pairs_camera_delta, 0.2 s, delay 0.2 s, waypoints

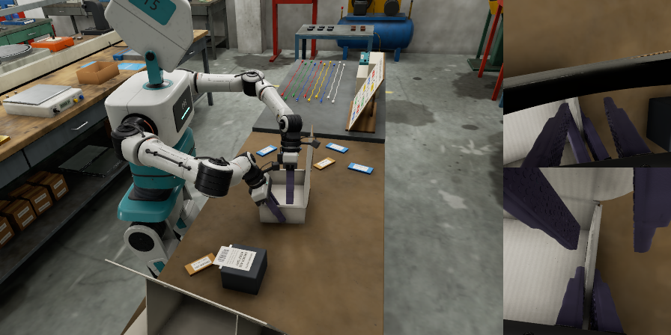R 109 178 1325, 51 75 41, -12 54 -83, 9. L 133 107 1272, 1 98 21, -14 21 -97, 48. Base. Camera 1700, -5 -84 -54

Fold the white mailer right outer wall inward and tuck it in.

R: position x=+0 y=+0 z=+0 rotation rx=+0.4 ry=+0.1 rz=-0.3 grip=+4 | L: position x=+2 y=+30 z=+13 rotation rx=-0.8 ry=+0.0 rz=-0.2 grip=-28 | base forward=+0 left=+0 turn_left=+0.0
